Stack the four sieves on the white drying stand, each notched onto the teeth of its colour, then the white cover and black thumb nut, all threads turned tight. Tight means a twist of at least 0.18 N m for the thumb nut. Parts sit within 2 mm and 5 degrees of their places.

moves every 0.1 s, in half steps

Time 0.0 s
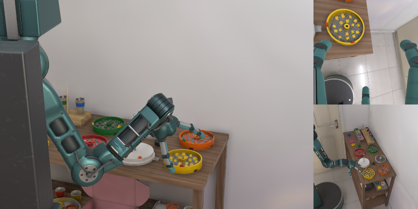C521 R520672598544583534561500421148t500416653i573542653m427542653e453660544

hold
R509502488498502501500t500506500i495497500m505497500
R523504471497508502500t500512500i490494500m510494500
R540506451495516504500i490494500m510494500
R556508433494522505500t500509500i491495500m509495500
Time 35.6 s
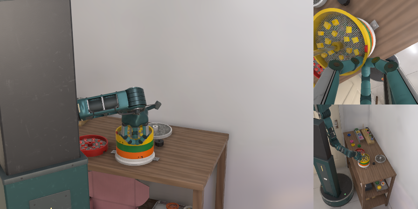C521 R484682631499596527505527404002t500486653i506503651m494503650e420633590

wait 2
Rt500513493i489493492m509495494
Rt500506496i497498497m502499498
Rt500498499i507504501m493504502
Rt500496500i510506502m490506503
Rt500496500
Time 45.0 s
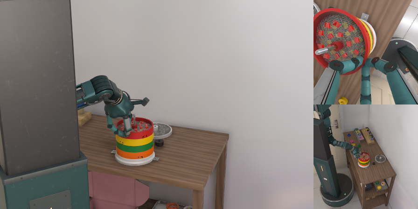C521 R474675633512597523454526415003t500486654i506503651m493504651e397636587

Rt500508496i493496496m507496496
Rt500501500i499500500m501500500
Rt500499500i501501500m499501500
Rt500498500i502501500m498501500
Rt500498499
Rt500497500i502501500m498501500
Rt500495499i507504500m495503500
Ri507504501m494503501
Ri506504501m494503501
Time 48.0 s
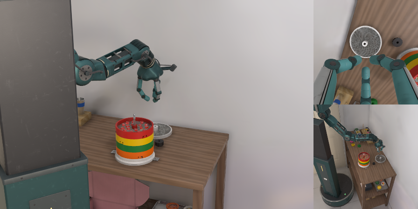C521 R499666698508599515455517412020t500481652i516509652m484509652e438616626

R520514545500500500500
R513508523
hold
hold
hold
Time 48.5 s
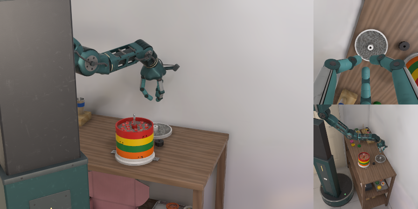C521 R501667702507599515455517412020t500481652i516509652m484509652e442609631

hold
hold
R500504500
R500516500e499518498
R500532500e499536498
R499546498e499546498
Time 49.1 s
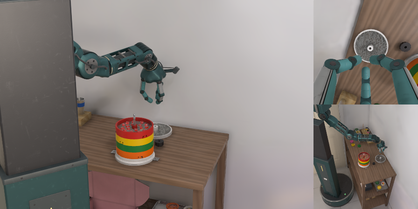C521 R501671702508599515455517412020t500481652i516509652m484509652e442613631

R500552500e500544500
R500554500e500544500
R500548500e500544500
R500542500e500544500
R500540500e500544500
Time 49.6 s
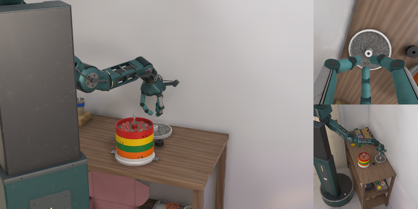C521 R501684702508599515455517412020t500481652i516509652m484509652e442625631

R500536500e500544500
R500524500e499540498
hold
R500502500
hold
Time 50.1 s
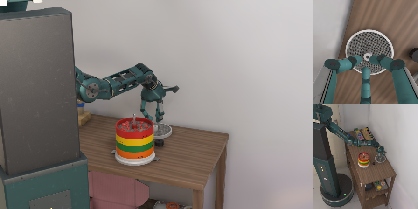C521 R501689702508599515455517412020t500481652i516509652m484509652e442632631

hold
hold
R498514501t500496500i504502500m496502500
R498530501502498499500t500495500i505503500m495503500
R498536501t500496500
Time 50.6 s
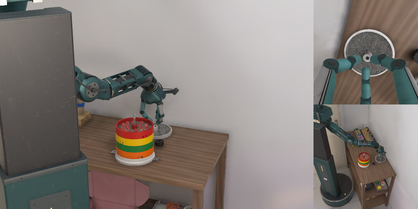C521 R501693702508598516456517412025t500478652i518510652m482510652e442632631

R499536498500500500500i502501500m498501500
R500528500
R500522500
hold
R499504498
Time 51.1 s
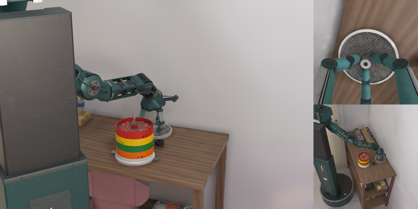C521 R501699702508598516456517412030t500477652i520512652m480512652e443631632

hold
hold
Rt500503500i498499500m502499500
Rt500505500i496498500m504497500
hold
Rt500505500i496498500m504497500
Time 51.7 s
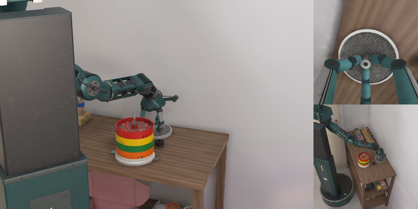C521 R501699702508598516456517412022t500481652i517510652m483510653e443631632

Rt500505500i496498500m505497500
Rt500502500i496498500
Rt500502499i497498499m503498499
Rt500506496i492495495m508495495
Rt500511494i487493492m513493492
Rt500511495i486492492m514492492
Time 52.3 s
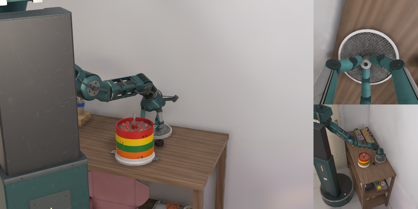C521 R501699702508598516456517412017t500483652i515509652m486508652e443631632

hold
Ri487493493
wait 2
R500476500
R499448496
R494422482
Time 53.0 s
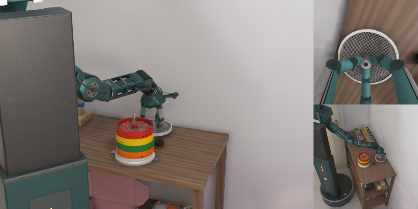C521 R501694702508598516456518412016t500484652i515509652m486508652e442632631

R488406466498502501500
R483400452
R480402445498502501500
R478406436
R477410432497502502500
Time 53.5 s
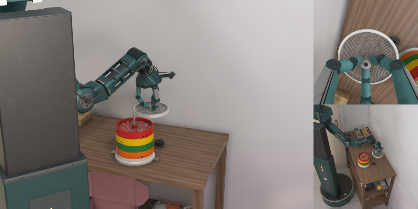C521 R497669689508598515455517413016t500484652i515509652m486508652e438639624

R475420426497502502500
R471428418497502502500
R467444406497502502500
R465462400
R465488398497502502500
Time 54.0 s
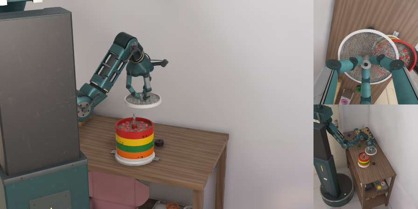C521 R489652667508599514453516413016t500484652i515509652m486508652e437644616

R467508404
R474514421
R481510444
R491504472
hold
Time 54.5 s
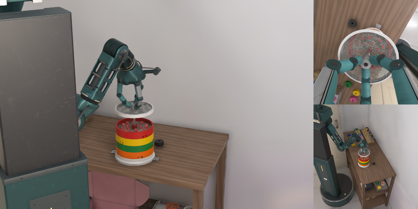C521 R482654649507599513452515414016t500484652i515509652m486508652e432650606

hold
hold
R500510500
R500518500498500501500
R500520500
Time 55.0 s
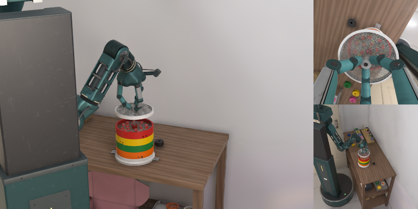C521 R482656649507599512452514413016t500484652i515509652m486508652e431650605

R501518502
R501518502
R500520500
R500526500
R499532498
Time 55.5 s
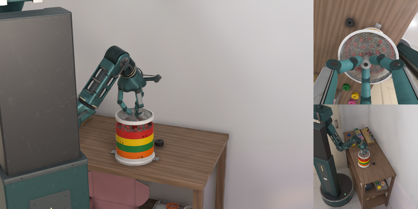C521 R483661649506599512452513413016t500484652i515509652m486508652e428652604

R499530498
R500520500502500499500
R500516500
R500514500
hold
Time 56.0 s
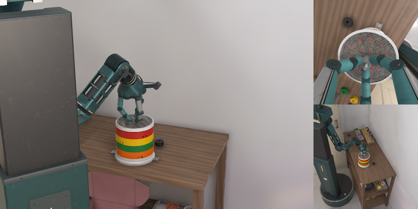C521 R483667649507599512452514413016t500484652i515509652m486508652e424653602

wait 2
Rt500508496i491494495m510494494
R500502500t500503499i497498499m503498499
Rt500499500i501500500m499500500
Rt500498500i501501500m499501500
Rt500498500i501501500m499501500
Rt500498500i502501500m498501500
Rt500497500i503502500m497502500
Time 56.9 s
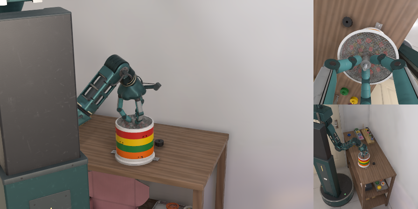C521 R483668649507599512452514413021t500481652i517510652m484509652e424653602

Ri502501500
hold
hold
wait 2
R500478500t500495500i505503500m495503500
R502456506498502501500t500494500i506503500m492504500
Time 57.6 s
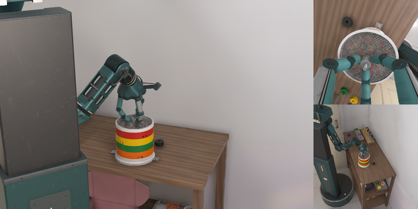C521 R483666649507599512452514413028t500478652i519511652m481511652e425653602

R518448529497506502500t500494500m494503500
R535458554495508504500
R550484573494510505500
R556514581492510506500
R555540574491508505500
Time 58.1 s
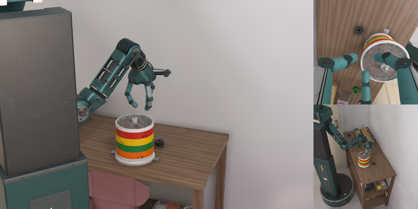C521 R492660663503600507445508417040t500472652i524514652m475514652e438644615

R551558562492506503500
R544578539494504505500
R536592517494502505500
R528598501494502502500
R522592495496500501500
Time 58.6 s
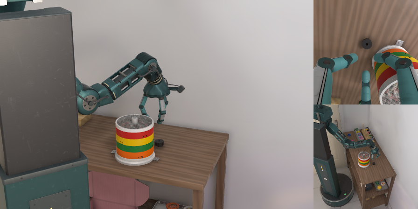C521 R503680672498600499442498418040t500472652i524514652m475514652e442639620

R514574492497498502500
R509552493498498501500
R505528496
hold
hold
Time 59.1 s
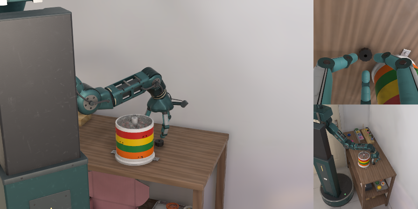C521 R505692671497600497443496418040t500472652i524514652m475514652e443638620

hold
R500514500
R500528500
R499536498
R500534500
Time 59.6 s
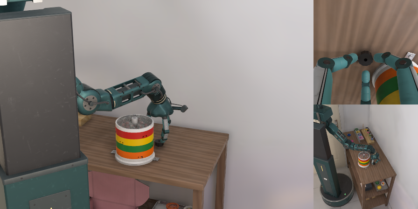C521 R505698671497600497443496418040t500472652i524514652m475514652e443639620

R500528500
R500520500
hold
R500504500
hold
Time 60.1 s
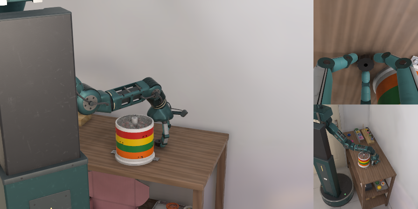C521 R505701671497600497443496418040t500472652i524514652m475514652e443639620

hold
Rt500502500i498499500m502499500
Rt500505500i496498500m504498500
hold
Rt500505500i496498500m504498500
Rt500499500i501500500m502499500
Rt500504499i495497498m505497498
